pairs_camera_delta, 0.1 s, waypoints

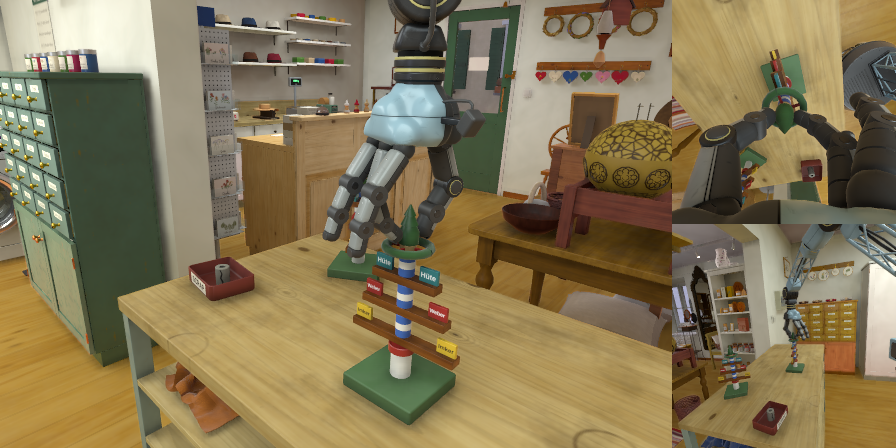R 96 0 589, -1 95 31, -90 13 -42, 22, tips 0 -23 175, 30 94 176, 0 22 178, -30 97 176. Camera 431, 1 -95 -31

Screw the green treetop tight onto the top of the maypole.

position x=+0 y=+0 z=+1 rotation rx=-0.2 ry=-1.0 rz=-0.3 grip=-14 thumb thumb_x=+0 thumb_y=-1 thumb_z=+0 index index_x=+0 index_y=+0 index_z=+0 middle middle_x=+0 middle_y=-1 middle_z=-1 ring ring_x=+0 ring_y=+0 ring_z=+0
